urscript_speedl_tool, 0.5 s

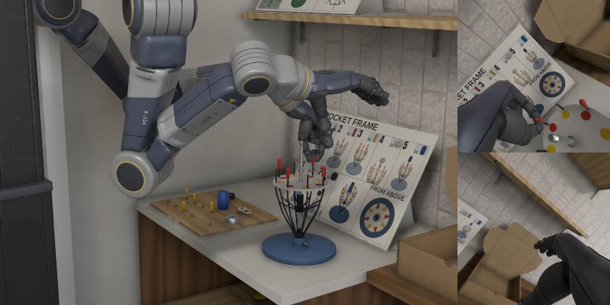R 216 220 1126, 50 82 28, 72 -58 39, 96, tips 15 -12 123, 21 106 124, 4 106 125, -13 107 122, -28 104 102. L 201 377 1485, 0 100 0, -95 0 -32, 0, tips 15 -37 124, 16 -54 125, 7 -45 63, -10 -43 56, -22 -42 51. Base. Camera 597, 0 24 97, 100 0 0

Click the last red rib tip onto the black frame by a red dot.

speedl(in_tool([0.000, 0.000, 0.000, 0.00, 0.00, 0.00]), a=5) # right
rq_move(0) # right
set_thumb([0.000, 0.000, 0.000]) # right
set_index([0.000, 0.000, 0.000]) # right
set_middle([0.000, 0.000, 0.000]) # right
set_ring([0.000, 0.000, 0.000]) # right
set_little([0.000, 0.000, 0.000]) # right
speedl(in_tool([-0.001, 0.002, 0.003, 0.00, 0.00, 0.00]), a=5) # left
rq_move(255) # left
set_thumb([0.000, 0.000, 0.000]) # left
set_index([0.000, 0.000, 0.000]) # left
set_middle([0.000, 0.000, 0.000]) # left
set_ring([0.000, 0.000, 0.000]) # left
set_little([0.000, 0.000, 0.000]) # left
set_base([0.000, 0.000, 0.000])
